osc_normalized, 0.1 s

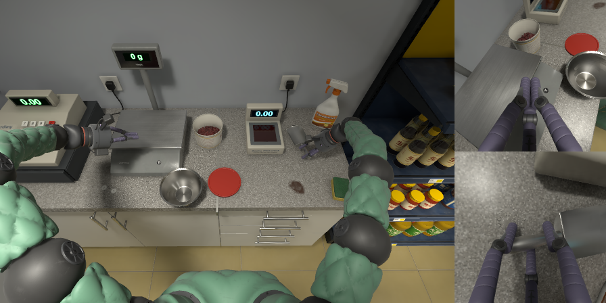R 685 -364 896, 14 47 -87, 73 54 41, 43. L 606 338 1112, 45 -72 -53, -74 -63 22, 2. Camera 49 0 1783, 59 0 -81, -1 -100 0

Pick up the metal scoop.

[0.000, -0.005, -0.006, 0.000, 0.000, 0.000, 0.94, 0.000, 0.000, 0.000, 0.000, 0.000, 0.000, 1.00]
